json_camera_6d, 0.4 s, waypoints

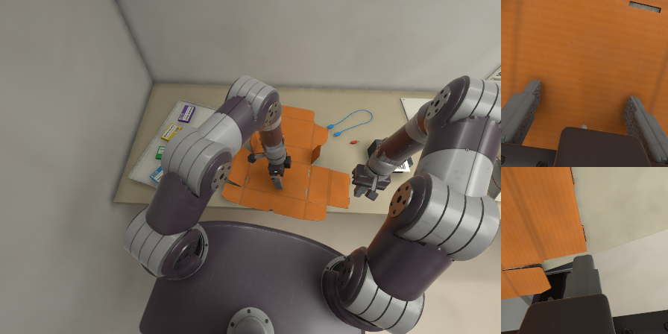R 367 85 794, -2 56 83, 97 21 -12, 0. L 120 30 907, 24 52 82, -23 85 -47, 94. Base. Camera 827, 0 -48 -88
{"right": {"position": [0.367, 0.085, 0.794], "rotation": [0.236, -0.803, 0.546, 0.972, 0.205, -0.119], "gripper": 0.000}, "left": {"position": [0.120, 0.030, 0.907], "rotation": [0.944, 0.074, -0.321, -0.227, 0.853, -0.470], "gripper": 0.094}, "base": [0.000, 0.000, 0.000]}

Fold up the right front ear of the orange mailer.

{"right": {"position": [0.302, 0.144, 0.823], "rotation": [0.235, -0.801, 0.550, 0.972, 0.204, -0.118], "gripper": 0.000}, "left": {"position": [0.121, 0.034, 0.912], "rotation": [0.943, 0.064, -0.326, -0.221, 0.853, -0.472], "gripper": 0.094}, "base": [0.000, 0.000, 0.000]}
